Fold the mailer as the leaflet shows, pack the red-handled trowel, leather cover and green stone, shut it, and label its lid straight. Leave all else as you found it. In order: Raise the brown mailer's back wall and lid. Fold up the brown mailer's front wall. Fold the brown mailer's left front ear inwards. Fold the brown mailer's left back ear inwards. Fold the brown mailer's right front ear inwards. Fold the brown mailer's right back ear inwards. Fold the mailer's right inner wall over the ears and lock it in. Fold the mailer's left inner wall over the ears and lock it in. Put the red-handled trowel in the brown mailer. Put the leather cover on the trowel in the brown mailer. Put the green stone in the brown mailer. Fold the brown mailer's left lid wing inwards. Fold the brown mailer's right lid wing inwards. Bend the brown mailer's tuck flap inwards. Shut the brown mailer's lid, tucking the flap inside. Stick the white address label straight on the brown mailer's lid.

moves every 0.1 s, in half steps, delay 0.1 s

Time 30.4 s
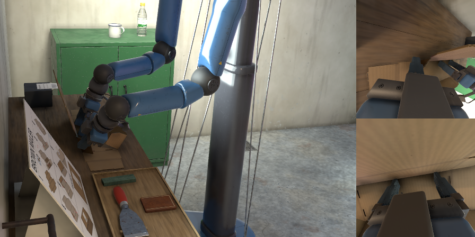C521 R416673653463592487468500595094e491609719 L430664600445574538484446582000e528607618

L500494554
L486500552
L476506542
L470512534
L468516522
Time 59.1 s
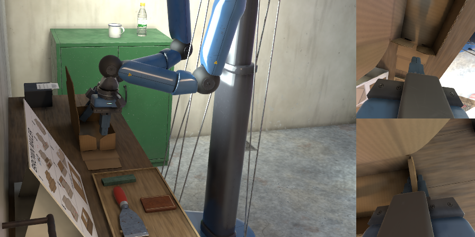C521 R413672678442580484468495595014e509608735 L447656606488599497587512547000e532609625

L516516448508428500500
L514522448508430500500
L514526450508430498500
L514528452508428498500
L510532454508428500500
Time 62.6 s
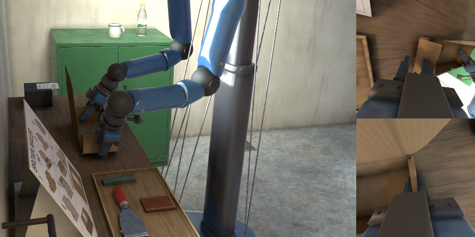C521 R413672678443580485468496595014e509608734 L447662595470583546475446580041e528607615

L478488526520502506500
L478490530518500506500
L476490536518500506500
L476492540516502504500
L478496538510500502500
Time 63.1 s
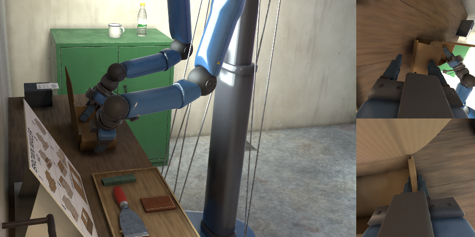C521 R413672678443581485468496595014e509608734 L441658603466571561480431569070e525606614

L484500534504500502500
L488502530502500502500
L488502530500500500490
L484506528490498498500
L484508526478496498487
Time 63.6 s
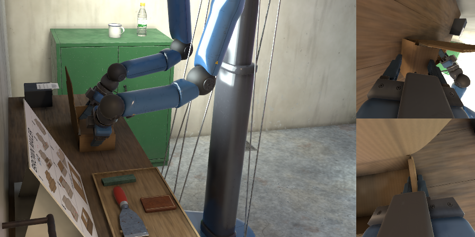C521 R413672678443580485468496595014e509608734 L437658613465568565481427566070e525606616

L488510516468492504500
L494508506462488510500
L496508502460486514500
L496508502464488514500
L496506500478494508500
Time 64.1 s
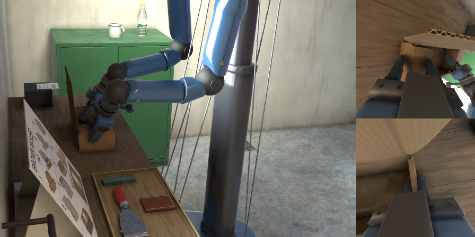C521 R413672678443580485468496595014e509608734 L435660617456581538478449583057e534609624

hold
hold
hold
L498506500478494506493
L496510502456488514485
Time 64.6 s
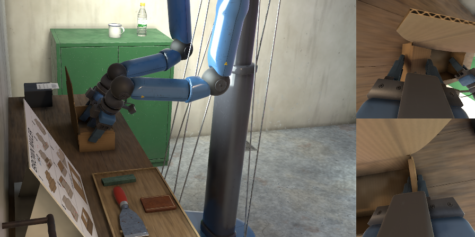C521 R413672678443581485468496595014e509608734 L434660617452583529478456587058e538609626

L496512502448486516500
L496512496450486514475
L496518492460488508500
L498524490470490502475
L498528494482494500500
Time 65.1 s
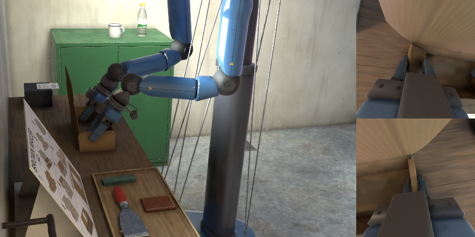C521 R413672678443580484468496595014e509608734 L434663616442580486469494595036e547610628

L498534500492498498500
L500530498496498496500
L502528496498496496490
L502528494498496496490
L502526494498496496490
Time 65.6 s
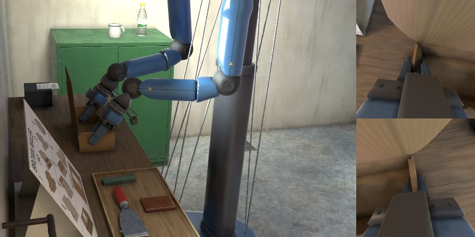C521 R413672678443580484468496595014e509608734 L434666613442578476467504594023e547610628

L504522492498496496490
L504520488496496496500
L504518490
hold
L504516492498498496495
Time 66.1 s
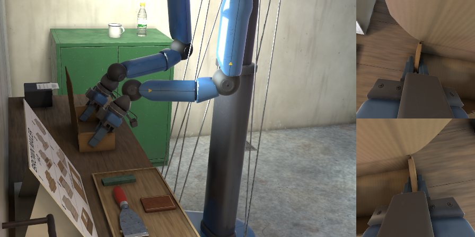C521 R413672678443580484468496595014e509608734 L434668612443578474466506594015e547610628

hold
hold
hold
hold
hold
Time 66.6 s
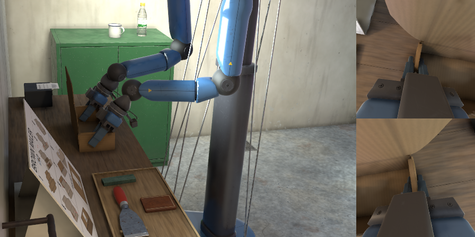C521 R413672678443580484468496595014e509608734 L435668612443578474466506594014e547610628

hold
L504522492
L504530492
L504536492
L504538492
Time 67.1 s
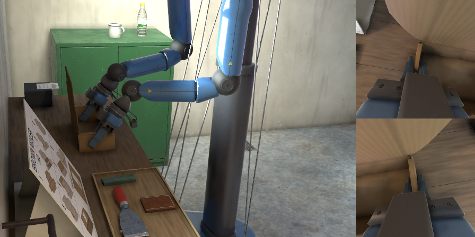C521 R413672678443580484468496595014e509608734 L435669612443578474466506594015e546610628

L504536492498498498504
L504538492
L504540492498496498500
L504540492
hold
